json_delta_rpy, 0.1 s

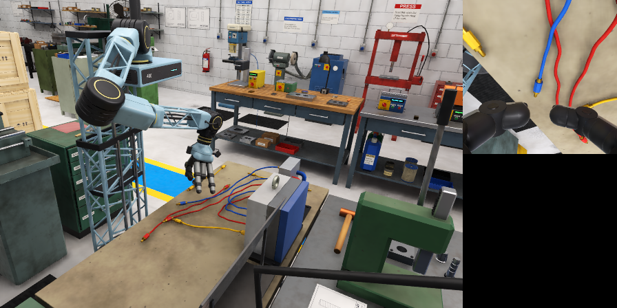R 402 -113 103, -16 -28 -95, 78 -62 6, 20, tips 0 -23 157, 30 125 157, 0 21 160, -30 119 162. Base. Camera 925 -1160 746, -29 87 -40, 94 34 5

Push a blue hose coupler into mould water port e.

{"arm": {"position": {"x": -0.9, "y": -0.5, "z": -7.8}, "rotation": {"roll": -0.1, "pitch": 0.1, "yaw": -0.8}, "ring": {"ring_x": 0.0, "ring_y": 1.4, "ring_z": -0.9}}}
